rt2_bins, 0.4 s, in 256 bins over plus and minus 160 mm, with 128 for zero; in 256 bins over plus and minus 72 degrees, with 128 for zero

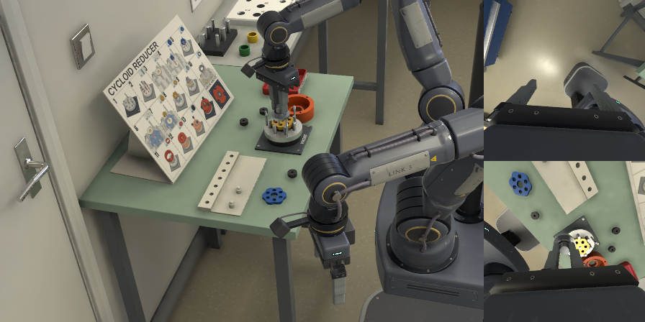R 457 -127 151, 0 0 -100, 86 -51 0, 19. L 202 461 200, 0 0 -100, 47 -88 0, 110. Base. Camera -10 1367 1186, 29 -74 -61, -95 -30 -9

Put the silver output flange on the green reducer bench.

0 122 157 82 128 128 128 255 128 128 128 128 128 128 0 128 128 128
